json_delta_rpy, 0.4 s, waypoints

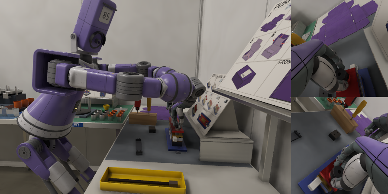R 574 -56 117, 0 0 -100, -37 93 0, 24, tips 15 25 125, 24 64 125, 7 64 125, -10 40 66. L 574 143 116, 0 0 -100, 27 -96 0, 24, tips 15 -26 125, 23 -65 125, 6 -65 125, -10 -40 66. Base. Camera 460 -887 382, -6 99 -16, 100 6 2

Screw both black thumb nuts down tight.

{"right": {"position": {"x": 0.3, "y": -0.8, "z": 0.0}, "rotation": {"roll": 0.0, "pitch": -0.1, "yaw": -47.3}, "grip": 0.06, "thumb": {"thumb_x": 3.2, "thumb_y": 25.1, "thumb_z": -7.2}, "index": {"index_x": -2.2, "index_y": -9.2, "index_z": -3.0}, "middle": {"middle_x": -0.9, "middle_y": -9.2, "middle_z": -3.9}, "ring": {"ring_x": 0.0, "ring_y": 0.0, "ring_z": -3.8}}, "left": {"position": {"x": 0.1, "y": -0.6, "z": 0.5}, "rotation": {"roll": 0.1, "pitch": 0.1, "yaw": -46.9}, "grip": 0.06, "thumb": {"thumb_x": 1.1, "thumb_y": -22.6, "thumb_z": -7.1}, "index": {"index_x": -1.0, "index_y": 12.4, "index_z": -3.1}, "middle": {"middle_x": -1.0, "middle_y": 6.8, "middle_z": -4.0}, "ring": {"ring_x": 0.0, "ring_y": 0.0, "ring_z": -4.7}}}
